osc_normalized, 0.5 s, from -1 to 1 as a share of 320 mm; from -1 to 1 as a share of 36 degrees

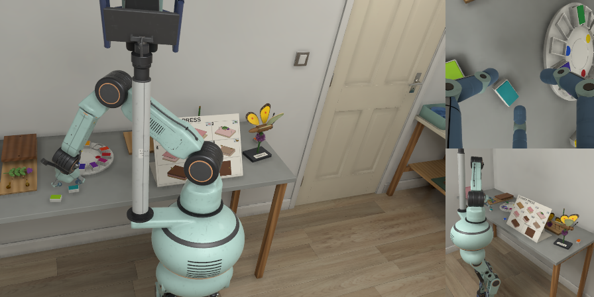R 283 507 66, 58 14 -80, 59 -75 30, 60, tips 0 -39 147, 33 19 146, -33 19 147. Base. Camera -1079 207 1113, 82 -20 -54, -16 -98 12

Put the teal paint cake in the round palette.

[-0.002, -0.006, -0.023, -0.001, -0.002, -0.025, 0.11, 0.000, -0.006, -0.003, 0.010, 0.006, 0.000, -0.005, 0.002, 0.000, 0.000, 0.000, 0.000]
